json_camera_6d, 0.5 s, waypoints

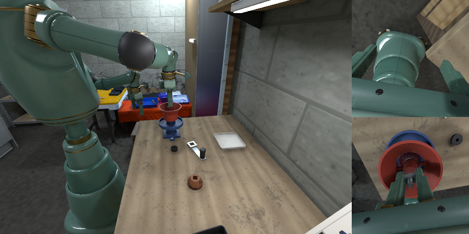R -27 -67 767, 3 89 46, 9 46 -88, 19. L -241 -45 1000, 2 89 46, 56 37 -74, 110. Base. Camera 473, -3 -89 -46
{"right": {"position": [-0.027, -0.067, 0.767], "rotation": [0.995, -0.071, 0.067, 0.092, 0.459, -0.884], "gripper": 0.019}, "left": {"position": [-0.241, -0.045, 1.000], "rotation": [0.827, -0.278, 0.489, 0.562, 0.371, -0.739], "gripper": 0.110}, "base": [0.000, 0.000, 0.000]}

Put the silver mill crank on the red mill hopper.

{"right": {"position": [-0.027, -0.070, 0.767], "rotation": [0.996, -0.063, 0.068, 0.089, 0.458, -0.885], "gripper": 0.035}, "left": {"position": [-0.241, -0.046, 0.999], "rotation": [0.827, -0.279, 0.489, 0.562, 0.371, -0.739], "gripper": 0.110}, "base": [0.000, 0.000, 0.000]}
